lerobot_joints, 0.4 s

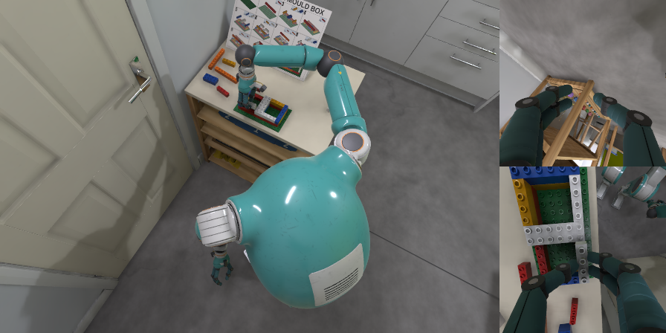R joints 117 54 -69 93 100 -98 -54, 522 -102 836, -12 -1 -99, -50 87 5, 9, tips 0 -13 144, 12 13 146, -12 13 146. L joints 48 15 -123 27 -78 51 -42, 7 320 234, -68 31 -66, 1 -90 -43, 30, tips 0 24 146, 12 -23 147, -12 -23 147. Torso joints 318. Base. Camera -109 263 1828, 35 -21 -91, -48 -88 2
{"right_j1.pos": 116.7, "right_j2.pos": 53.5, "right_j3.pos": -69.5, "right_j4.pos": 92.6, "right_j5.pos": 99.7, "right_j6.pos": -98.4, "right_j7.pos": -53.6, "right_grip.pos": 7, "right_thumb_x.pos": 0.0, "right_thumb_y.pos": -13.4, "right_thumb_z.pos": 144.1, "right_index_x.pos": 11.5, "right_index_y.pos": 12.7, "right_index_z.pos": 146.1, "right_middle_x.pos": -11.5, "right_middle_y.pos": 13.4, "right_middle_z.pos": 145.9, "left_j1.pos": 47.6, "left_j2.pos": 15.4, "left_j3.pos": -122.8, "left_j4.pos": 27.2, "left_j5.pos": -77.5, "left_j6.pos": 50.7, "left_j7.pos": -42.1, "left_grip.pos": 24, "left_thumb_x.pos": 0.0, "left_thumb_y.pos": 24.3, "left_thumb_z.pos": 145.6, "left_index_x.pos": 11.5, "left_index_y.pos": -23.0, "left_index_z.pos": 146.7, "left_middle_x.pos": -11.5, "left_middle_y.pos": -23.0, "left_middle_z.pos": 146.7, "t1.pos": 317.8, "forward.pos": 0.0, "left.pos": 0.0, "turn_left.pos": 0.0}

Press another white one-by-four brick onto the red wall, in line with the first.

{"right_j1.pos": 116.0, "right_j2.pos": 53.0, "right_j3.pos": -69.9, "right_j4.pos": 92.4, "right_j5.pos": 98.8, "right_j6.pos": -98.1, "right_j7.pos": -53.6, "right_grip.pos": 0, "right_thumb_x.pos": 0.0, "right_thumb_y.pos": 8.6, "right_thumb_z.pos": 132.2, "right_index_x.pos": 11.5, "right_index_y.pos": -6.3, "right_index_z.pos": 137.1, "right_middle_x.pos": -11.5, "right_middle_y.pos": -4.6, "right_middle_z.pos": 137.9, "left_j1.pos": 47.6, "left_j2.pos": 15.5, "left_j3.pos": -122.8, "left_j4.pos": 27.3, "left_j5.pos": -77.5, "left_j6.pos": 50.7, "left_j7.pos": -42.1, "left_grip.pos": 24, "left_thumb_x.pos": 0.0, "left_thumb_y.pos": 24.3, "left_thumb_z.pos": 144.9, "left_index_x.pos": 11.5, "left_index_y.pos": -23.0, "left_index_z.pos": 146.2, "left_middle_x.pos": -11.5, "left_middle_y.pos": -23.0, "left_middle_z.pos": 146.2, "t1.pos": 317.8, "forward.pos": -0.1, "left.pos": 0.0, "turn_left.pos": 0.0}
